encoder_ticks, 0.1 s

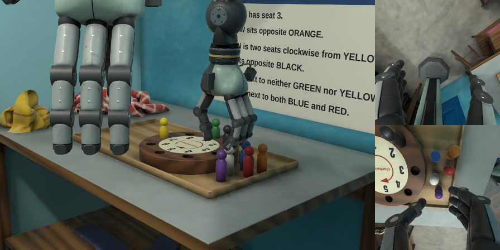R joints 104 1 116 118 60 0 14, 342 -506 99, 1 -1 -100, -77 63 -1, 46, tips 0 -32 145, 23 31 147, 0 31 147, -23 31 147. L joints 120 4 -112 97 -67 27 -88, 484 -30 253, 0 0 -100, 0 -100 0, 126, tips 0 76 145, 23 -74 147, 0 -74 147, -23 -74 147. Torso joints 743. Camera 404 419 359, 1 -97 -25, -100 -1 1
3234,2059,3370,3387,2734,2049,2204,46,0,-32,145,23,31,147,0,31,147,-23,31,147,3409,2099,776,3154,1283,2354,1052,126,0,76,145,23,-74,147,0,-74,147,-23,-74,147,743

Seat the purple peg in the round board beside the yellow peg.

3233,2056,3373,3395,2731,2044,2212,46,0,-33,145,23,31,147,0,31,147,-23,31,147,3409,2099,776,3154,1283,2353,1052,126,0,76,145,23,-74,147,0,-74,147,-23,-74,147,743
